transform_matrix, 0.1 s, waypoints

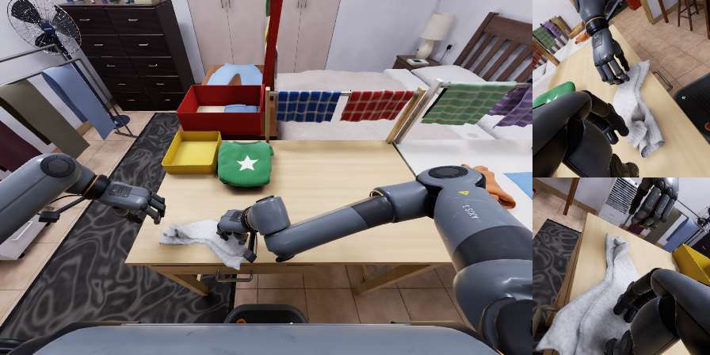R 345 99 800, -5 4 -100, 43 90 1, 31, tips 16 23 124, 26 71 125, 6 71 125, -15 71 121. L 379 349 860, -5 -1 -100, -12 99 0, 35, tips 17 -21 123, 26 -73 125, 6 -72 124, -15 -72 121. Base. Head 0 50. Camera 127 0 1351, 64 0 -77, 0 -100 0
right matrix: -0.900 0.434 -0.049 0.345 0.433 0.901 0.035 0.099 0.060 0.010 -0.998 0.800; gripper: 0.031; thumb: 0.016 0.023 0.124; index: 0.026 0.071 0.125; middle: 0.006 0.071 0.125; ring: -0.015 0.071 0.121
left matrix: -0.991 -0.123 -0.051 0.379 -0.122 0.992 -0.009 0.349 0.051 -0.003 -0.999 0.860; gripper: 0.035; thumb: 0.017 -0.021 0.123; index: 0.026 -0.073 0.125; middle: 0.006 -0.072 0.124; ring: -0.015 -0.072 0.121
base: 0.000 0.000 0.000
head: -0.001 0.872

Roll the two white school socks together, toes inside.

right matrix: -0.900 0.434 -0.050 0.343 0.432 0.901 0.034 0.097 0.060 0.009 -0.998 0.800; gripper: 0.038; thumb: 0.016 0.019 0.124; index: 0.026 0.074 0.125; middle: 0.006 0.074 0.124; ring: -0.015 0.075 0.121
left matrix: -0.991 -0.123 -0.046 0.379 -0.122 0.992 -0.016 0.349 0.048 -0.010 -0.999 0.860; index: 0.026 -0.072 0.125; middle: 0.006 -0.074 0.125; ring: -0.014 -0.073 0.121
